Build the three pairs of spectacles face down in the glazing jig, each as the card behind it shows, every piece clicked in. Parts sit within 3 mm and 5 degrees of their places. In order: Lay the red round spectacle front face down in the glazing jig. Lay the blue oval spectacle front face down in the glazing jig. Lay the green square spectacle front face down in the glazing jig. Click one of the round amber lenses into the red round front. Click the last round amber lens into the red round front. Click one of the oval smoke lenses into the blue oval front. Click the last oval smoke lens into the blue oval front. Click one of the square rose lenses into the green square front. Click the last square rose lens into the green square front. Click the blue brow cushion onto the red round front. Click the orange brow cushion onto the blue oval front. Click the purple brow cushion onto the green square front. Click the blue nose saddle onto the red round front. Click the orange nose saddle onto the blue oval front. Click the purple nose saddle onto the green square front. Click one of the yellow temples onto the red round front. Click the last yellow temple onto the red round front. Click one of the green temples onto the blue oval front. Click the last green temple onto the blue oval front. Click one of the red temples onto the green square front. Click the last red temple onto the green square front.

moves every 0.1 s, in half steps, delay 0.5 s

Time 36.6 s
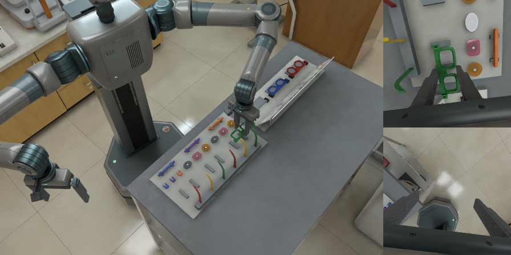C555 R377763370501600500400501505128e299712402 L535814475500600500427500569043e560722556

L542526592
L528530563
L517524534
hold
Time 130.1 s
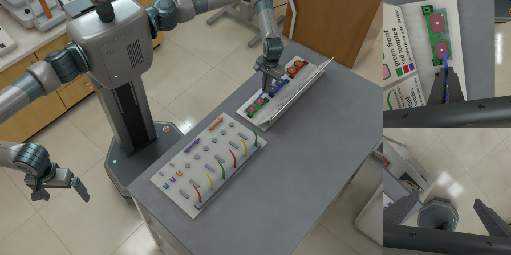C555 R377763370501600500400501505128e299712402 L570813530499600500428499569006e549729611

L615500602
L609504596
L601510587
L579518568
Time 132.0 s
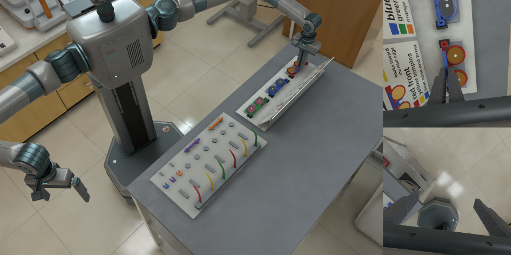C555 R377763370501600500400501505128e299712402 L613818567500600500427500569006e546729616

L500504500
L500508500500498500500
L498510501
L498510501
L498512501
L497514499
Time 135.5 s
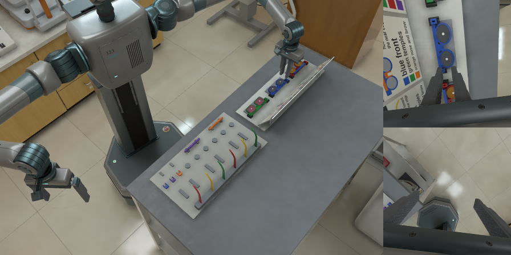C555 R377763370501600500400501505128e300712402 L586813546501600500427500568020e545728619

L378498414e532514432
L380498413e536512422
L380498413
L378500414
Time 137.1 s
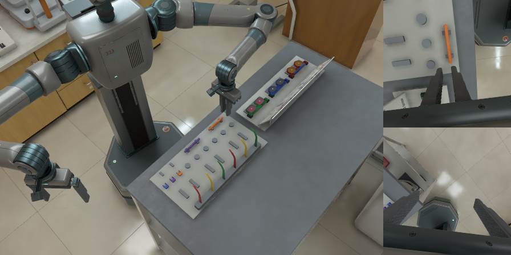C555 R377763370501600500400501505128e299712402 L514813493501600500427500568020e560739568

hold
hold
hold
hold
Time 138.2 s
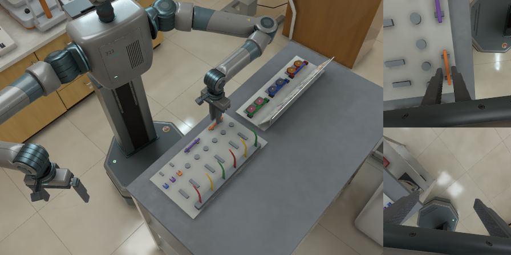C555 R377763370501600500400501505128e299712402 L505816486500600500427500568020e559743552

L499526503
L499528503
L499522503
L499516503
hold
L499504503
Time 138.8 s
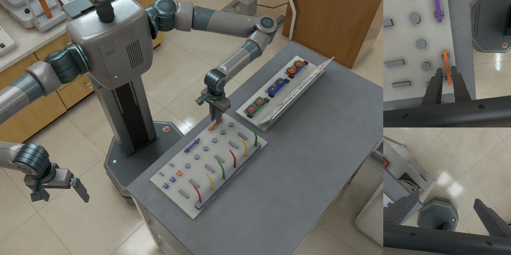C555 R377763370501600500400501505128e299712402 L505817487500600500428500569020e559744553

hold
L499500503500500500480
hold
hold
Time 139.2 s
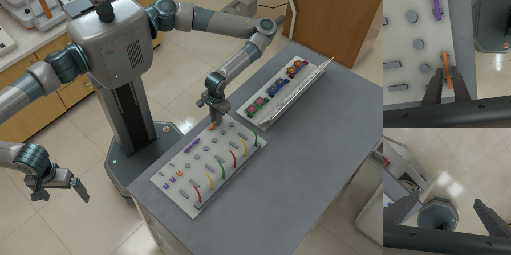C555 R377763370501600500400501505128e299712402 L505821487500600500428500569020e558746553

hold
hold
hold
L500484500
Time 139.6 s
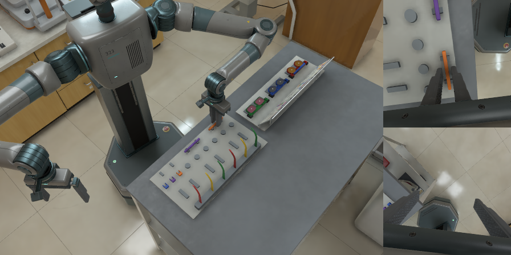C555 R377763370501600500400501505128e299712402 L505822487500600500428500569015e558747553

L504470502
L521456515
L548452534
L581460555
L607472571
L624486582
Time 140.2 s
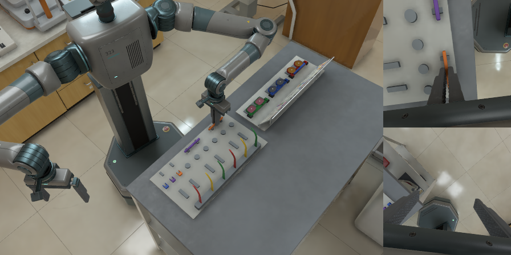C555 R377763370501600500400501505128e299712402 L505820487500600500428500569006e558746553

L630492585e489464642
L632496587e482466635
L634498587e476470622
L634498587e472474613
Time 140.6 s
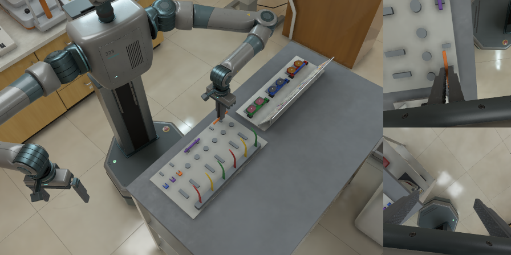C555 R377763370501600500400501505128e299712402 L515814493500600500428500569006e560740566

L634498587
L633498588
L633498588501498497500
L633498588
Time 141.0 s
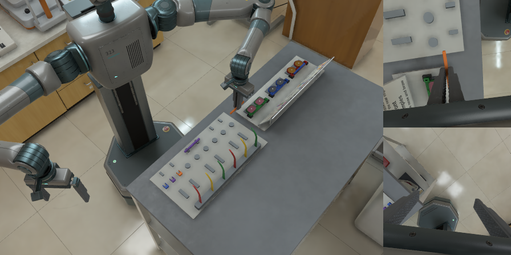C555 R377763370501600500400501505128e299712402 L535813506499600500428499569006e557735588

L632500587
L627504583
L618510577
L591520561
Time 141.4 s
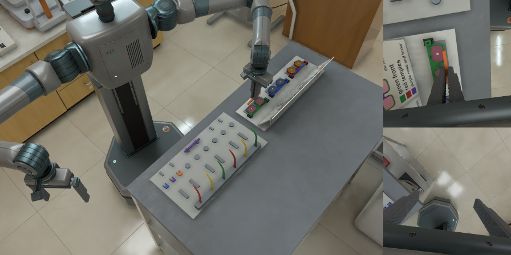C555 R377763370501600500400501505128e299712402 L553813517499600500428499569006e554732600

L564526544
L536522527
hold
hold
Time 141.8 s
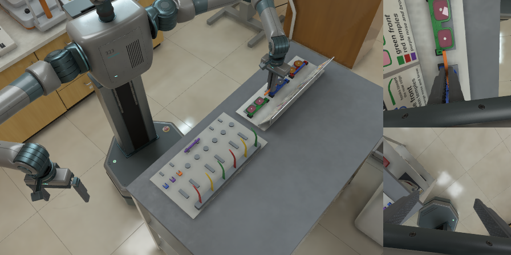C555 R377763370501600500400501505128e299712402 L574814530499600500427499569006e550730610

hold
L498498501
hold
hold
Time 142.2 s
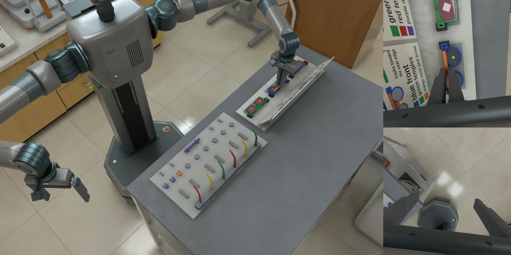C555 R377763370501600500400501505128e299712402 L585818537500600500427500569006e548730612

hold
L497498499
L496496498
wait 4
L498502501
L498506501
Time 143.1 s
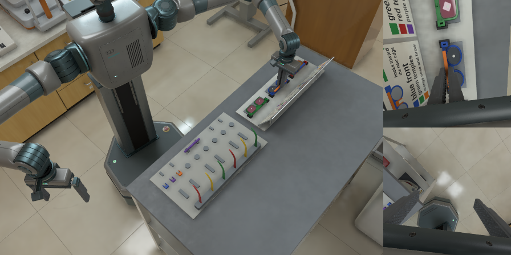C555 R377763370501600500400501505128e299712402 L585818537500600500427500568006e549730612

L498508501
L498510501
L499510503
L499512503
L499516503
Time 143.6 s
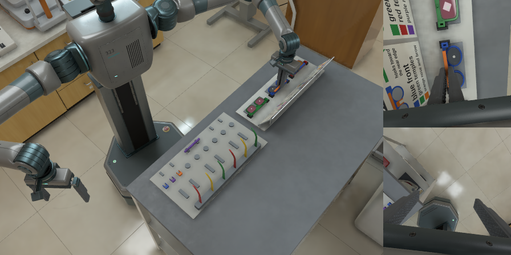C555 R377763370501600500400501505128e299712402 L584818537500600500427500568006e549730612

L499520503
L499522503
L499520503
L499512503
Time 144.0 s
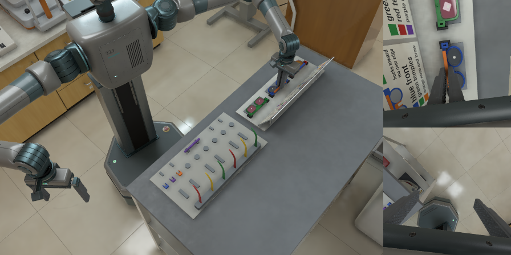C555 R377763370501600500400501505128e299712402 L585819537500600500427500569006e549731612

L499506503
L499504503
hold
hold
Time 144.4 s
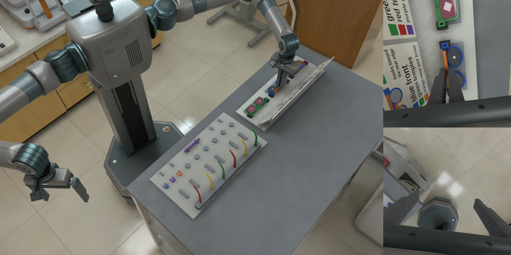C555 R377763370501600500400501505128e300712401 L585819537500600499427501569006e549731612

hold
L499508503
L499514503
L499522503
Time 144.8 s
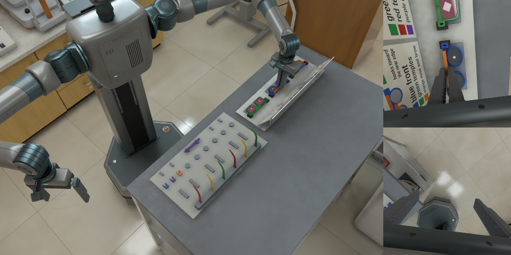C555 R377763370501600500400501505128e300712401 L585819537500600500427500568006e549731612

L499530503
hold
L499528503
L499518503
L499506503
L499502503
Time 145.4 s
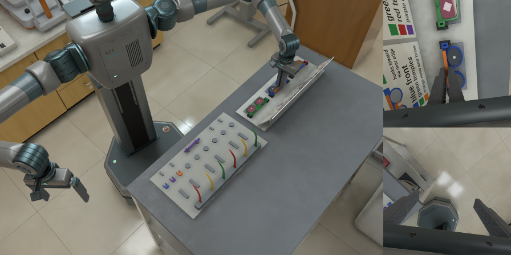C555 R377763370501600500400501505128e300712402 L585819537500600500427500568006e549731612

hold
hold
hold
hold
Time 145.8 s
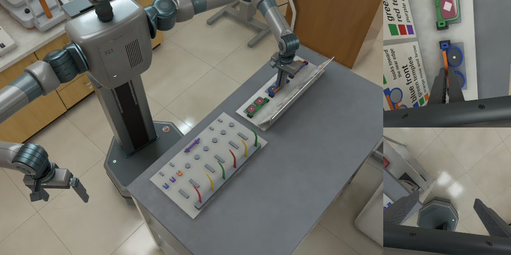C555 R377763370501600500400501505128e300712401 L585819537500600500427500568006e549731611

hold
L499510503
L499518503
L499530503
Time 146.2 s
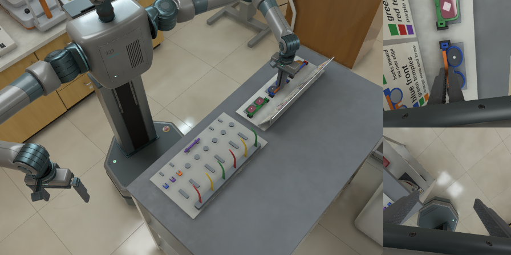C555 R377763370501600500400501505128e300712401 L585819537500600500427500568006e549731611

L499542503
L499544503
L499542503
L499524503
L499506503
L498502504
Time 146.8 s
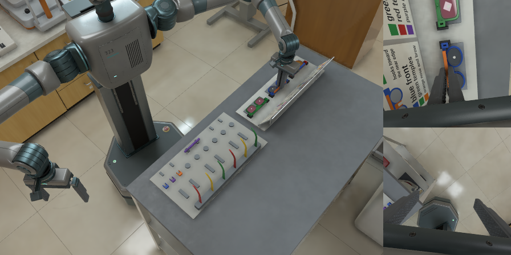C555 R376763370501600500400501505128e300712401 L585819537501600499427501568006e549731611

hold
hold
hold
hold
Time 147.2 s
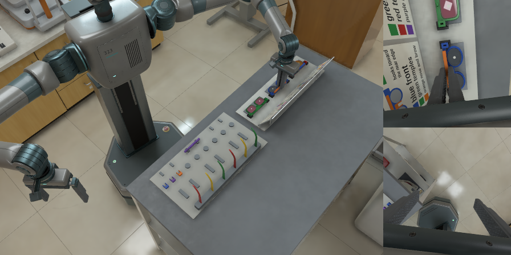C555 R376763370501600500400501505128e300712401 L585819537501600500427501568007e549731611

hold
L499510503
L499520503
L499536503
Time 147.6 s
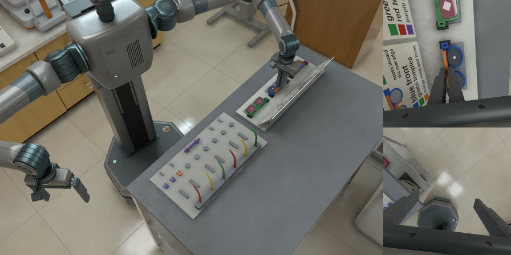C555 R377763370501600500400501505128e300712402 L585819537500600500427500568006e549731611

L499548503
L499552503
L499548503
L499526503
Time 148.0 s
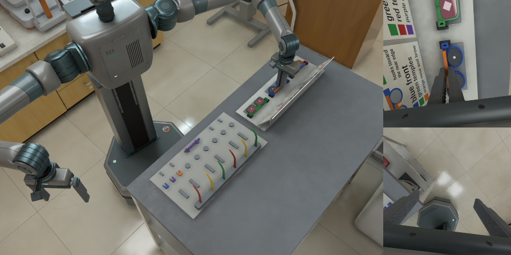C555 R377763370501600500400501505128e300712402 L585819537501600500427500568006e549731611

L499500503
L499496503
L499494503
hold
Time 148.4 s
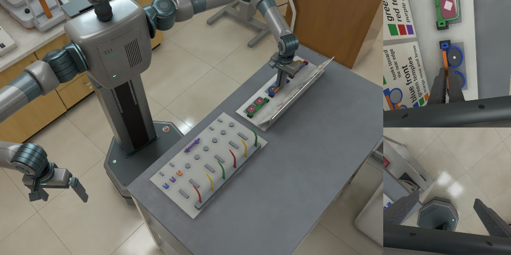C555 R376763370501600500400501505128e300712401 L585820537501600500427501568007e549731611

hold
hold
hold
L498496501
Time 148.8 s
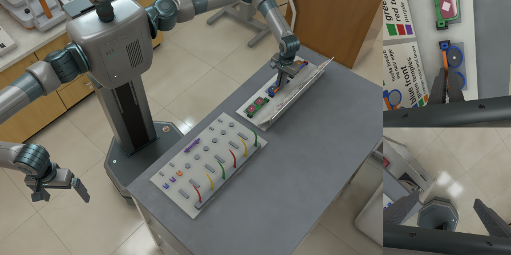C555 R378763370501600500400500505128e300712401 L584820537499600501427499568007e549732611

L498492501
L498488501
L498488501
hold
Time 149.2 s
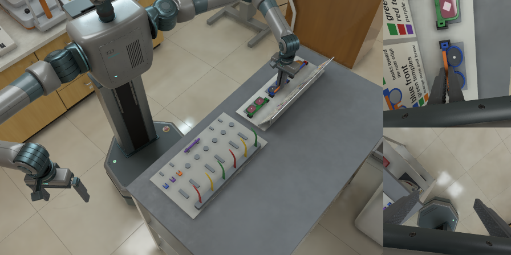C555 R377763370501600500400501505128e299712402 L585820537500600500427500569006e549731612

hold
L500496500
hold
hold
hold
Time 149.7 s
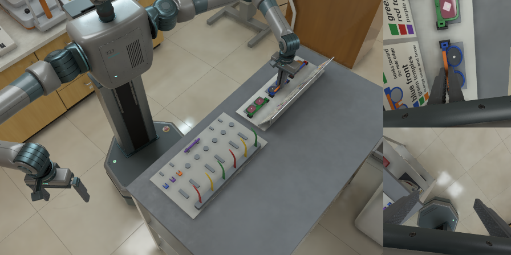C555 R377763370501600500400501505128e299712402 L585818537500600500427500568006e549731612

L499502503
L499504503
L499508503
L498508501
L498510501
L498512501
